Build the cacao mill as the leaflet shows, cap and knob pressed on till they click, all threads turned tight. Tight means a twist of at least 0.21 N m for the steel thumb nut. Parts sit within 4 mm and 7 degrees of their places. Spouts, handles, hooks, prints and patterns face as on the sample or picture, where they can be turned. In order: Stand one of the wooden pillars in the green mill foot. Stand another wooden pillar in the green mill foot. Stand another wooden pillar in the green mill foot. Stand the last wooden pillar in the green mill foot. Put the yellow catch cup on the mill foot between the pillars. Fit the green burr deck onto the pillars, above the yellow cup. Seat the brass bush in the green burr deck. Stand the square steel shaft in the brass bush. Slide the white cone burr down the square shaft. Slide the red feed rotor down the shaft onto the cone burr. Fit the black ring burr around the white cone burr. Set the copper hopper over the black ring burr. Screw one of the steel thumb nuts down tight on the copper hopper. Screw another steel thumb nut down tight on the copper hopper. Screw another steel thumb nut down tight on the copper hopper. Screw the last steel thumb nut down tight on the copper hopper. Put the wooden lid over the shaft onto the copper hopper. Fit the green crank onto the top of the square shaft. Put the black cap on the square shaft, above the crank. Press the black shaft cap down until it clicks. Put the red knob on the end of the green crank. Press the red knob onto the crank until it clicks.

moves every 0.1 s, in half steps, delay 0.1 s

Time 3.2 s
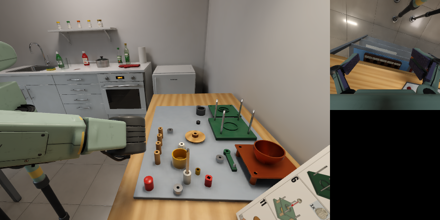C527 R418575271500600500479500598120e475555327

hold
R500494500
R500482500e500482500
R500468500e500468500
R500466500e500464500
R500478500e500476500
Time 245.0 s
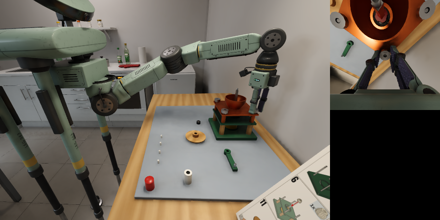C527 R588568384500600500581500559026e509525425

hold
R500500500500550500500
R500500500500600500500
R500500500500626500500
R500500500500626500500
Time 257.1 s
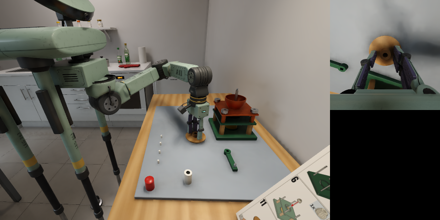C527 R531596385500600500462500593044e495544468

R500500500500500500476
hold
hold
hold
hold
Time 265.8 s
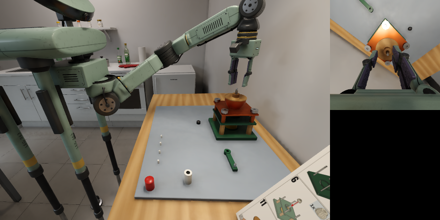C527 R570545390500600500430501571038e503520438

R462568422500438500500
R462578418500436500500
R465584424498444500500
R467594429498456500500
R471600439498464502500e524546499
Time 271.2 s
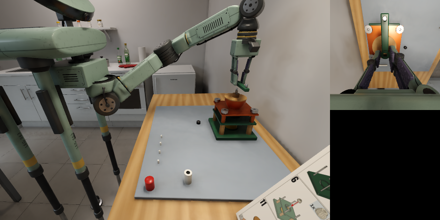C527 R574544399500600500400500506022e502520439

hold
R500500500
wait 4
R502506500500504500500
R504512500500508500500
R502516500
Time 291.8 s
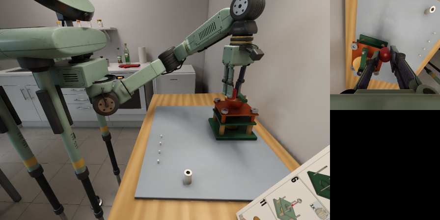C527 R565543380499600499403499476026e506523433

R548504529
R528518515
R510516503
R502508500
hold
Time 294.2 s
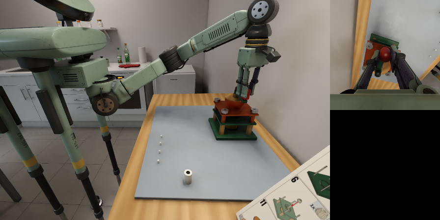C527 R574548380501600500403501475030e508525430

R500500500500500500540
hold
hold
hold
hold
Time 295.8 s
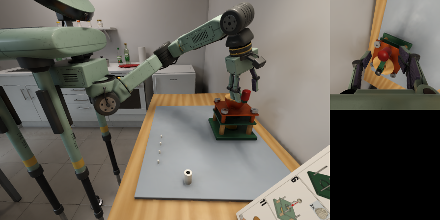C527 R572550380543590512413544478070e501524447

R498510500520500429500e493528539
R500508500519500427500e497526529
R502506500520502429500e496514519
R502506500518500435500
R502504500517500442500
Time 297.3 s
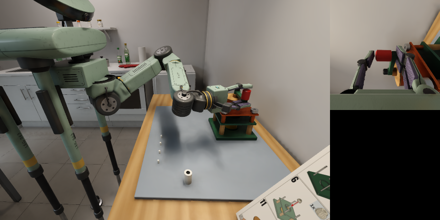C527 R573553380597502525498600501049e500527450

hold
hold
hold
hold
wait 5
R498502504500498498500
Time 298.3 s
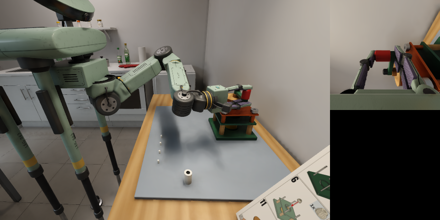C527 R573553380597502525497600501047e500527450

R499502506
R498502504500498500500
R500500502500498502518
R500500500
R500500500500500500500
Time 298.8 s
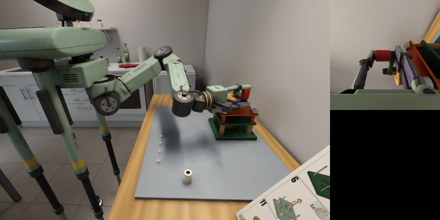C527 R573553381596502526498600501058e501527450

hold
hold
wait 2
R494502499499500506500
R487502495496500515500
R475500493494500519500
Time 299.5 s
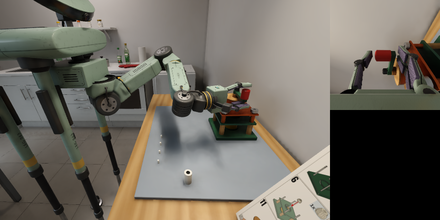C527 R571553380596506526493600500065e500527451

R467498490494500521500
R458496489495500523500
R454490487493500527500
R454482489491500529500
R458476489490500531500
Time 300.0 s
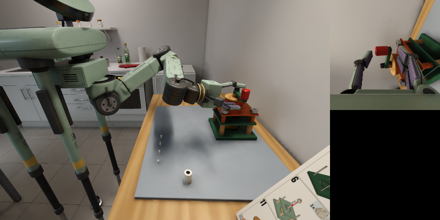C527 R562552378593526525475597495065e499526452

R467474490492498531500
R473476491493498529500
R481482494494500521500
R490488497496500515500
R496494500
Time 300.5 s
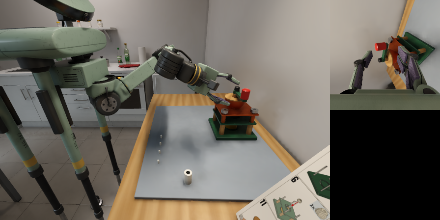C527 R555546376584549523452587489065e499525452

hold
hold
hold
hold
hold
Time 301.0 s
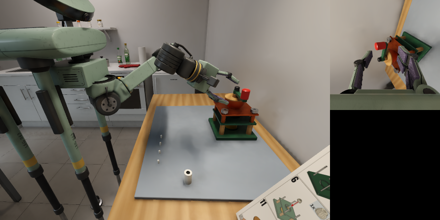C527 R555546376584550523451587488065e499525451

hold
hold
hold
hold
hold
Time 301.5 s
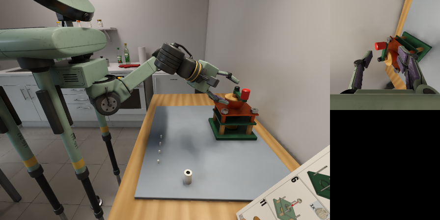C527 R555546376584550523451587488065e499525451

done
